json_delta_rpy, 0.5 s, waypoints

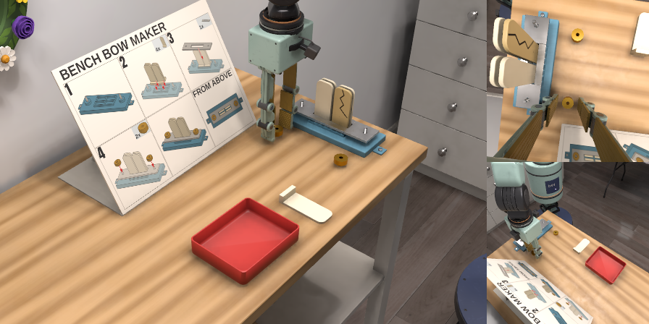R 669 -395 30, -1 0 -100, 95 32 -1, 53. Base. Camera 1419 653 881, -43 -68 -60, -85 53 1

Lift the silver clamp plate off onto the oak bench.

{"arm": {"position": {"x": -0.3, "y": -0.9, "z": 19.0}, "rotation": {"roll": 0.0, "pitch": 0.1, "yaw": 0.1}, "grip": 0.36}, "base": {"forward": -0.1, "left": 0.1, "turn_left": 0.0}}
